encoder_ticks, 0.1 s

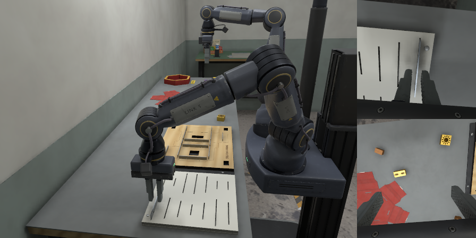R joints -14 1 -19 80 -20 97 -8, 373 -361 277, 0 0 -100, 0 100 0, 110. L joints 45 29 26 82 -33 67 -100, 461 464 32, 0 -1 -100, 100 1 0, 14. Torso joints 458. Base. Camera 281 1065 512, 16 -91 -37, -99 -17 -3
1891,2059,1828,2953,1823,3153,1953,110,2558,2383,2340,2980,1667,2805,909,14,458,0,0,2048

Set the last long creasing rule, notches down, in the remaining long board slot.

1890,2059,1828,2953,1822,3154,1953,110,2561,2398,2333,2983,1658,2784,910,14,458,0,0,2048
